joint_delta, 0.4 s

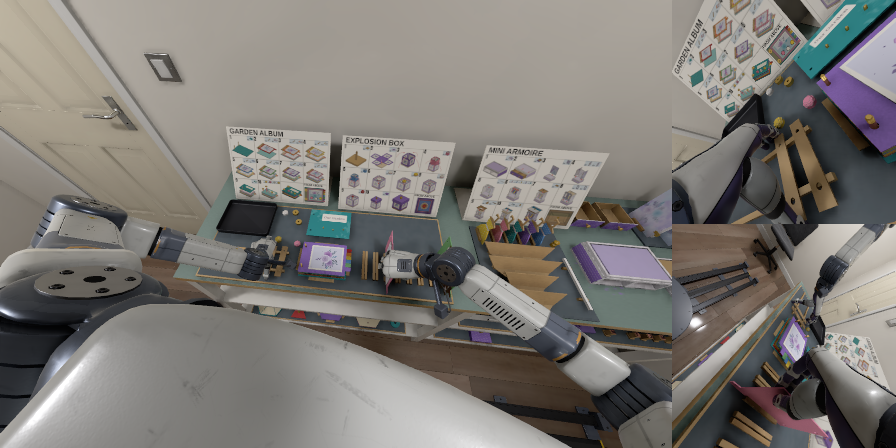R joints 37 37 -71 104 62 -46 -57, 440 -37 113, 35 6 -93, -25 97 -3, 1, tips 15 38 125, 21 53 126, 4 54 126, -13 52 123, -28 53 109. L joints 38 65 -100 107 -3 -62 108, 372 384 19, -6 16 -99, -94 -35 0, 96, tips 15 21 118, 21 -113 120, 4 -114 120, -12 -108 121, -28 -106 101. Torso joints 819. Base. Head 21 55. Camera 117 26 770, 54 20 -82, 36 -93 0

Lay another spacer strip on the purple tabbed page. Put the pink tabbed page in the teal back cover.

R525516516551507459537499t506545472i498476487m501489493r502492496l500498500 L517527513556525473470500t500497501i500505502m500502501r500502501l500502501 E500500
